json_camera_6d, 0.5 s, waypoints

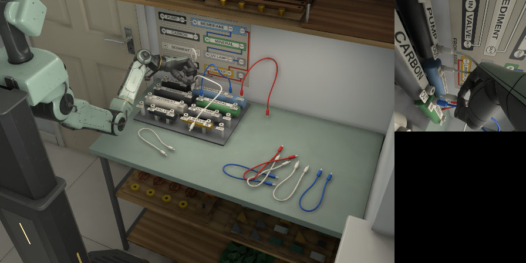R -9 -227 1972, 74 67 -1, 54 -59 60, 0, tips 20 47 130, 25 63 131, 9 54 76, -14 52 67. Base. Camera 1249, -4 -76 -65
{"arm": {"position": [-0.009, -0.227, 1.972], "rotation": [-0.393, 0.450, 0.802, 0.544, -0.590, 0.597], "gripper": 0.000, "thumb": [0.020, 0.047, 0.130], "index": [0.025, 0.063, 0.131], "middle": [0.009, 0.054, 0.076], "ring": [-0.014, 0.052, 0.067]}, "base": [0.000, 0.000, 0.000]}

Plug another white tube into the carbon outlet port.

{"arm": {"position": [-0.012, -0.219, 1.975], "rotation": [-0.360, 0.302, 0.883, 0.705, -0.531, 0.470], "gripper": 0.001, "thumb": [0.026, 0.071, 0.114], "index": [0.030, 0.043, 0.117], "middle": [0.009, 0.054, 0.076], "ring": [-0.014, 0.051, 0.068]}, "base": [0.000, 0.000, 0.000]}
